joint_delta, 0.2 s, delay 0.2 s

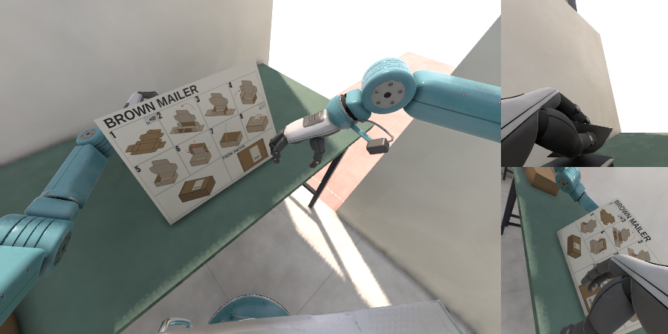R joints 89 56 -80 119 92 -58 -12, 446 -140 155, 0 0 -100, 31 95 0, 70, tips 15 4 124, 21 89 125, 4 89 126. L joints 52 24 -23 50 132 -34 -67, 732 223 127, 51 -72 -47, -71 -4 -70, 0, tips 16 -43 122, 21 -55 124, 4 -55 124. Torso joints 250. Base. Camera 166 -7 513, 60 -6 -80, -9 -100 0

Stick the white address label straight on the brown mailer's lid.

R499500499500499501500499t500500500i499500499m500500500 L548569418552509510603500t500503501i500501500m500502499 B500500500
